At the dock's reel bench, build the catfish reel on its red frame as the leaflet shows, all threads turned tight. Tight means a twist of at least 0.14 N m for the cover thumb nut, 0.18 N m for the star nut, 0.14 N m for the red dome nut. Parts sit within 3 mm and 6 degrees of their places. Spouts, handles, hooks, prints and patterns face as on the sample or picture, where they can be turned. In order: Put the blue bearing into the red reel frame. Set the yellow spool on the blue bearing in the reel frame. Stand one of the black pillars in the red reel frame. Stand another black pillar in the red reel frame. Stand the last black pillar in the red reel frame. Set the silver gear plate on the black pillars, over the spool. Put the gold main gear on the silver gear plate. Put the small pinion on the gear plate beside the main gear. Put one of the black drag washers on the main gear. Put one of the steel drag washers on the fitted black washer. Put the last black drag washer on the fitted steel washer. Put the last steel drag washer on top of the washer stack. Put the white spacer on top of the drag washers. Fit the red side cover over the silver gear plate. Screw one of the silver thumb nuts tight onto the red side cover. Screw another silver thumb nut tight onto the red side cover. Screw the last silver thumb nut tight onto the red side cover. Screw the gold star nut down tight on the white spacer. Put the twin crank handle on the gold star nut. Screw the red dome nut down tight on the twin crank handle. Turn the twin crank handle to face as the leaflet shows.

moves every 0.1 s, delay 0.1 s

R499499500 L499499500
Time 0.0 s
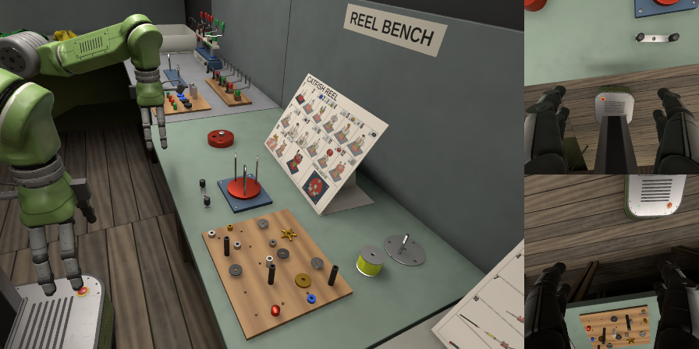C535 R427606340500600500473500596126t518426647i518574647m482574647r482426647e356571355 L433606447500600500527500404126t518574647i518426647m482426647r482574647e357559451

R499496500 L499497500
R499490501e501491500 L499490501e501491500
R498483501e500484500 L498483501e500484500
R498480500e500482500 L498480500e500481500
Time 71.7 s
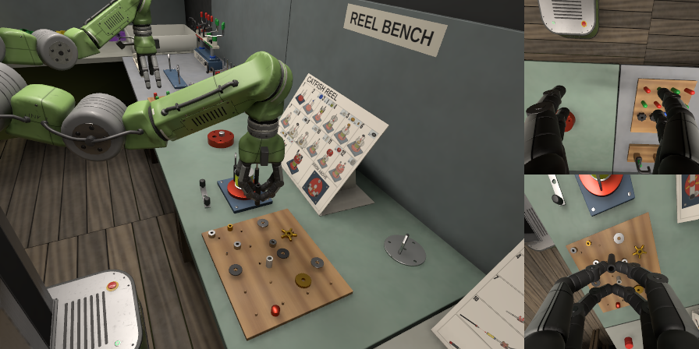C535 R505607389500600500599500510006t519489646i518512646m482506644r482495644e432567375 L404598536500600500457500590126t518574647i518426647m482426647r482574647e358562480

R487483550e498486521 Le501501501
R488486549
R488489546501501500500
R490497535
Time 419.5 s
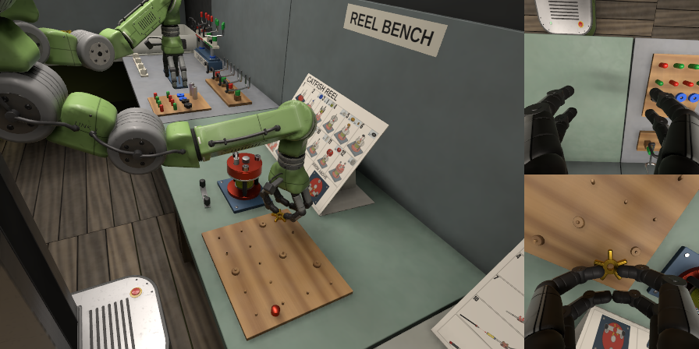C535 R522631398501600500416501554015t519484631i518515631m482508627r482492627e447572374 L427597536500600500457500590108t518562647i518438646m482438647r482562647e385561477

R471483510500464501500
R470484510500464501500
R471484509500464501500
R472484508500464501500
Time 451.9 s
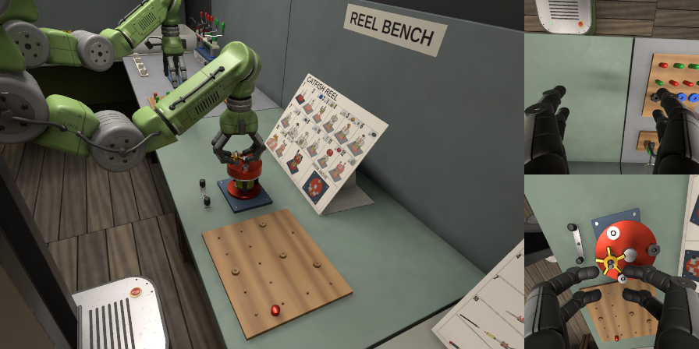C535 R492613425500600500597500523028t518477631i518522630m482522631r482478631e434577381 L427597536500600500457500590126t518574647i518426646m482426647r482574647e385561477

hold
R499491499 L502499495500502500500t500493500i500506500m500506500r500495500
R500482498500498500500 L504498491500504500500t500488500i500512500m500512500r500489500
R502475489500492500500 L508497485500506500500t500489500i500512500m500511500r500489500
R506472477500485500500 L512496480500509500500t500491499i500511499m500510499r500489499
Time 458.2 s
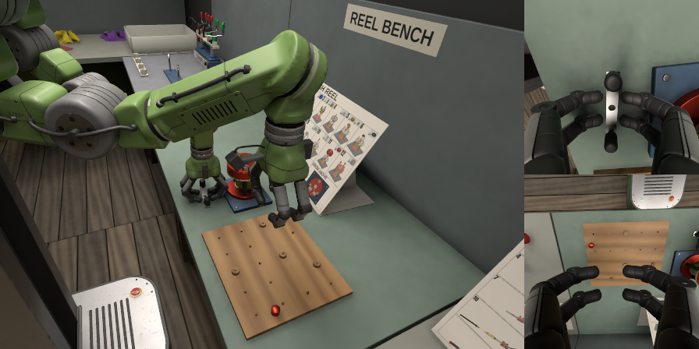C535 R512594355500600500458500591028t518477631i518522630m482522631r482478631e439555360 L468649427500600500596500529022t518519631i518481631m482481631r482519631e393580445

L499499500500501500500t500495500i500505500m500505500r500495500
hold
Lt500495500i500505500m500505500r500495500
Lt500497500i500505500m500505500r500495500
L499499501500499499500t500502500i500501500m500501500r500499500
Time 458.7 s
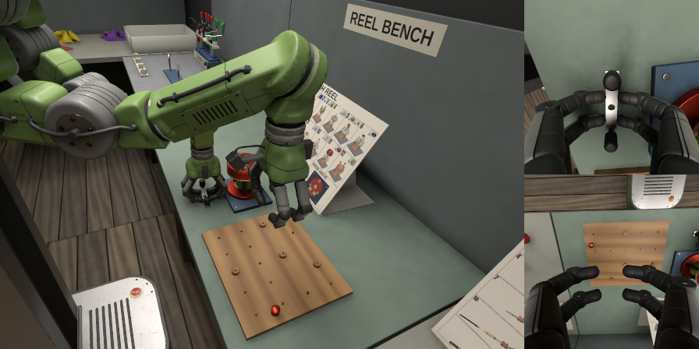C535 R513594355500600500458500591028t518477631i518522630m482522631r482478631e439555360 L468649427500600500596500529013t518514631i518485631m482485631r482515631e393580445

Lt500500499i500504498m500503498r500496498
L499500501500500500500t500499498i500505497m500505497r500495497
Lr500495497
Lt500497499i500505498m500506498r500494498
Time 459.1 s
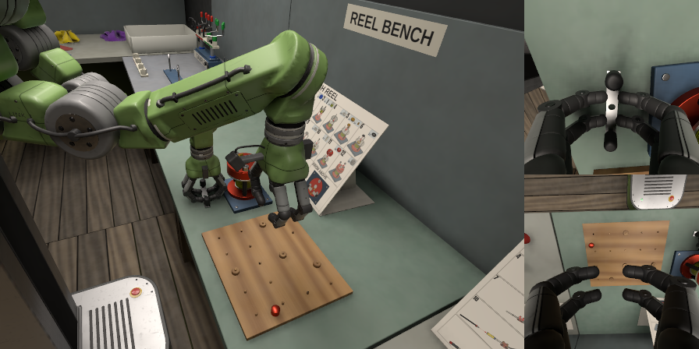C535 R512594355500600500458500591028t518477631i518522630m482522631r482478631e439555360 L468648427500600500596500529011t518515630i518487630m482487630r482513631e393580445

Lr500494497
hold
L499499500
L499494500
L499487500m500506497r500493497
L499477500t500497498i500506497m500507496r500492496
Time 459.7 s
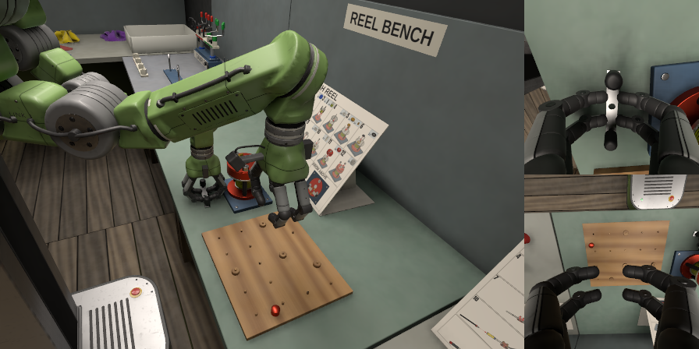C535 R513594355500600500458500591028t518477631i518522630m482522631r482478631e439555360 L468647427500600500596500529010t518514630i518487630m482487631r482513631e393580445

L498467501t500496498i500507496m500508496
L499456501i500508495m500508495r500491495
L499448500
L502443500i500508496
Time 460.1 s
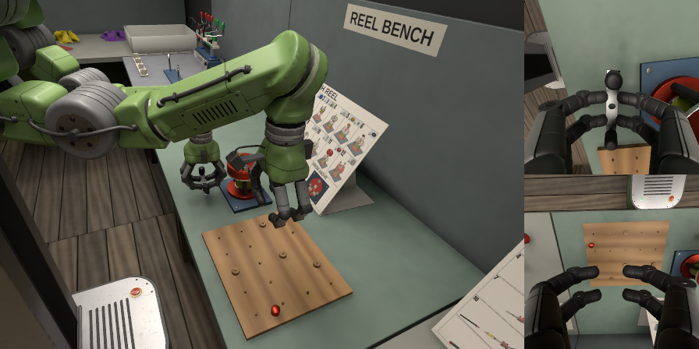C535 R512594355500600500458500591028t518477631i518522630m482522631r482478631e439555360 L468634427500600500596500529010t518514630i518487630m482487631r482514631e392577445

L505443501500499501500
L516447503500497501500
L528456505500495500500
L539474507500493500500
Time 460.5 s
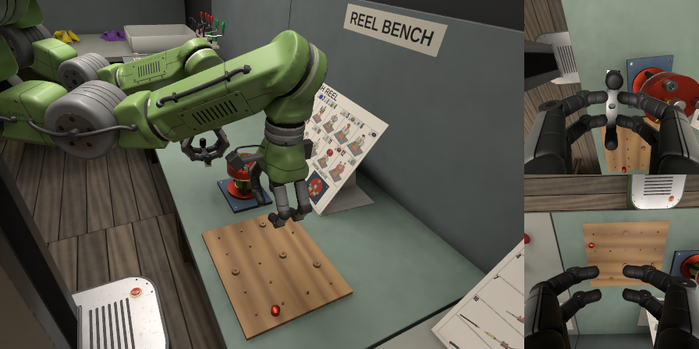C535 R512594355500600500458500591028t518477631i518522630m482522631r482478631e439555360 L471611428500600500595500531010t518514631i518488630m482487630r482514631e398566444

L543492508500492500500
L534506506500493500500
L521512504500496499500
L508509502
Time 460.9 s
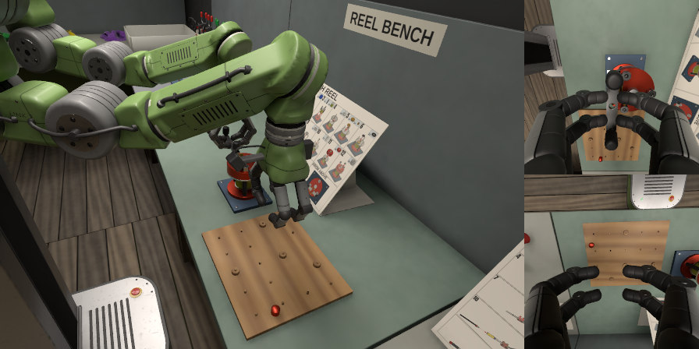C535 R513594355500600500458500591028t518477631i518522630m482522631r482478631e439555360 L488605431499600500591501541010t518514631i518488630m482487630r482514631e414560443

hold
hold
L498500501
L500500501500500500500
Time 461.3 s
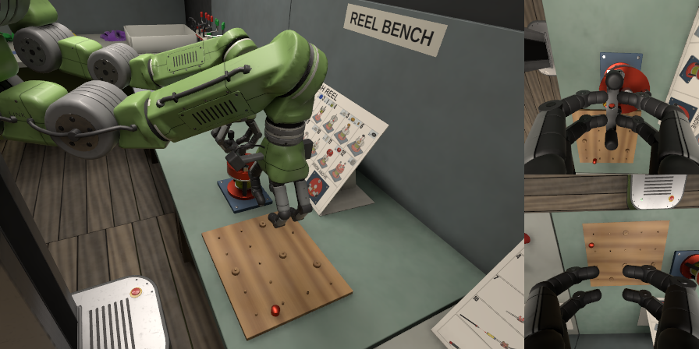C535 R512594355500600500458500591028t518477631i518522630m482522631r482478631e439555360 L490608431500600500591500542010t518514631i518488630m482487630r482514631e415561443

hold
L499501500
L498504500500499500500
L498506500
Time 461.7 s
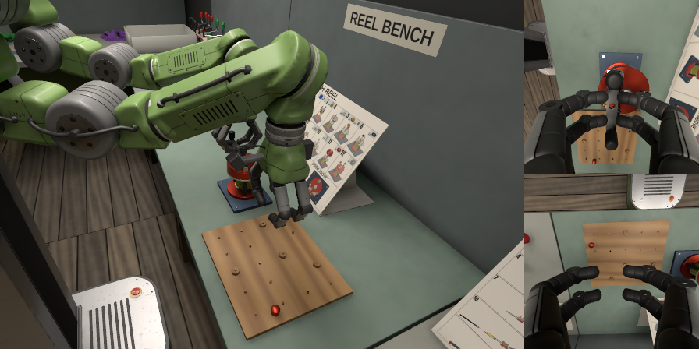C535 R513594355500600500458500591028t518477631i518522630m482522631r482478631e439555360 L491608431500600500591500542010t518514631i518488630m482487630r482514631e415561443

L498507501
L498507501
L499508501
L499505501
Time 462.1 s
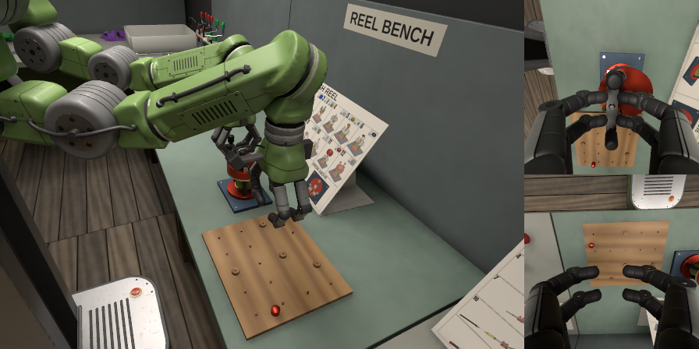C535 R512594355500600500458500591028t518477631i518522630m482522631r482478631e439555360 L490611431500600500590500543010t518514631i518488630m482487630r482514631e415562443

L499502501
hold
hold
Li500506497m500506497r500493496
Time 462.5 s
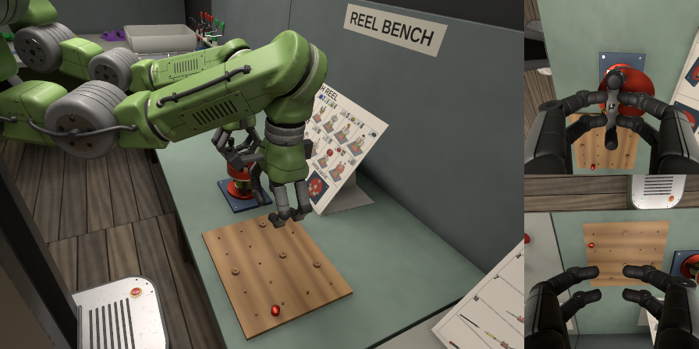C535 R512594355500600500458500591028t518477631i518522630m482522631r482478631e439555360 L490613431500600500590500543010t518514631i518487630m482487630r482514631e415563443

Lt500499499i500502499m500502499r500497499
Lt500501500i500499500m500499500r500501500
Lt500502500r500502500
Lt500503500i500498500m500498500r500503500
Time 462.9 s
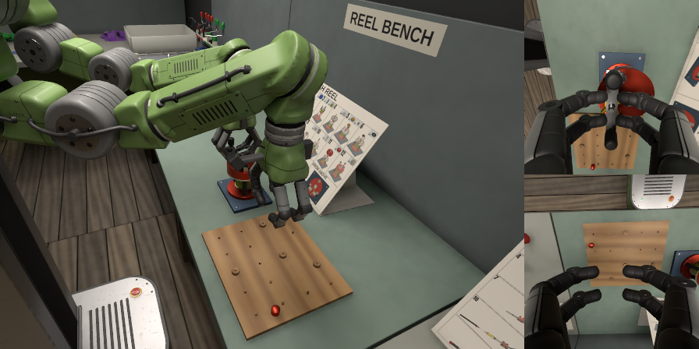C535 R513594355500600500458500591028t518477631i518522630m482522631r482478631e439555360 L490613431500600500590500543011t518514630i518487631m482487631r482514631e415563443

Lt500504500i500496500m500496500r500504500
Lt500504500i500495500m500495500r500504500
hold
L498499500t500501500
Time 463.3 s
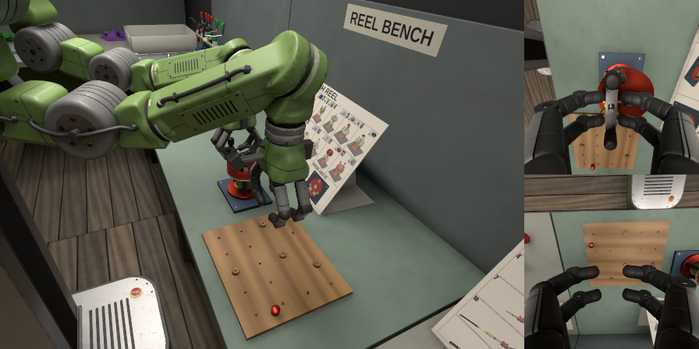C535 R513594355500600500458500591028t518477631i518522630m482522631r482478631e439555360 L490613431500600500590500543019t518519630i518483631m482483631r482518631e415563443

hold
Li500499500
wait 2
Rt500498502i500503503m500502502r500498502
Rt500488510i500513511m500513511r500487511
Rt500470517i500532517m500532517r500468517
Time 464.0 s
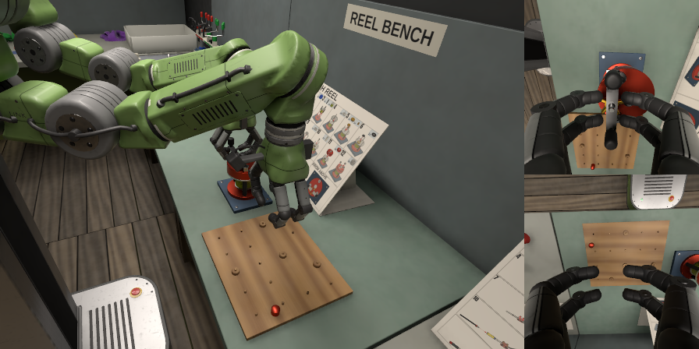C535 R513594355500600500458500591031t518476632i518523632m482523632r482477632e439555360 L490613431500600500590500543022t518519630i518481631m482481631r482519631e415563443

Rt500459514i500540514m500540514r500460514
Rt500463505i500535506m500534506r500466506
Rt500477499i500523499m500523499r500477499
Rm500512498
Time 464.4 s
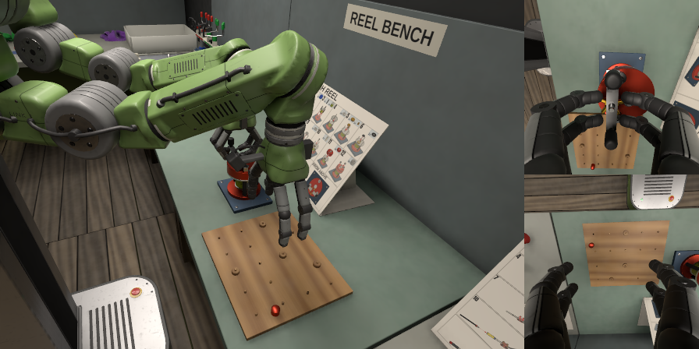C535 R513594355500600500458500591117t518432648i518566648m482565648r482434648e439555360 L490613431500600500590500543022t518519630i518481631m482481631r482519631e415563443

hold
Ri500502500
R499500500t501510500i500494500m500494500r500506500 L498496501
R499501500t501513500i500488500m500488500r500512500 L498488501
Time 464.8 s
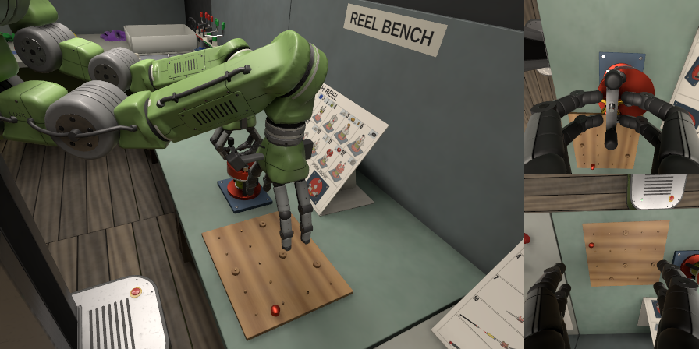C535 R513594355500600500458500591126t518426647i518574647m482573647r482427647e439555360 L490613431500600500590500543022t518519630i518481631m482481631r482519631e415563443

R499502499t500512500m500488500r500512500 L498478502500499500500
R499502498500501499500t500508500i500489500m500489500r500511500 L496468506500497500500
R500503498t500506500i500489500m500489500r500511500 L489468517500493500500
R500504498500502500500i500488500m500489500r500511500 L480476532500487500500
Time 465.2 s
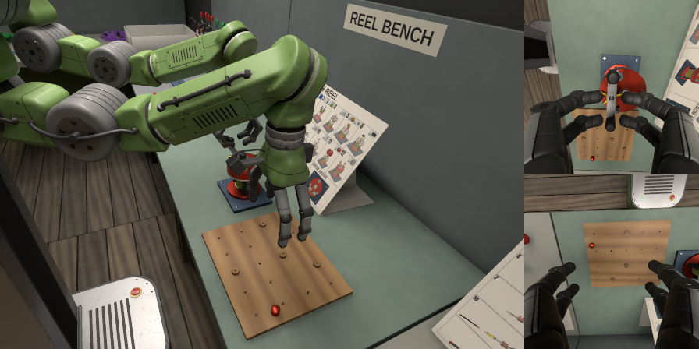C535 R513595354500600500459500591101t518441647i518559647m482559647r482441647e439556359 L489603433500600500589500546022t518519630i518481631m482481631r482519631e415559444

R500506497t500505500i500489500m500489500r500511500 L474485543500482500500
R500506497500502500500t500506500i500489500m500489500r500511500 L472491547500480501500
R500507496t500508500i500488500m500489500r500511500 L471495548500480501500
R501508495500502499500t500508500i500488500m500489500r500511500 L471497548500480501500
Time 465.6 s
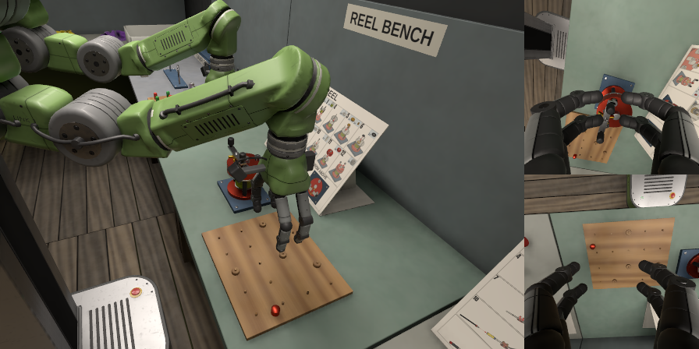C535 R514598353500600500461500592081t519448647i518545647m482545647r482455647e440558359 L479597451501600500574500567022t518519630i518481631m482481631r482519631e406558450

R501510494500503499500t500509500i500488500m500488500r500512500 L472498547500480501500
R501510494500503500500t500509500i500488500m500488500r500512500 L472498547501479501500
R502511494500503500500t500508500i500488500m500488500r500512500 L471498548501479501500e480494512
R502512494500503500500t500510500i500488500m500487500r500513500 L471498548500480501500e483494511
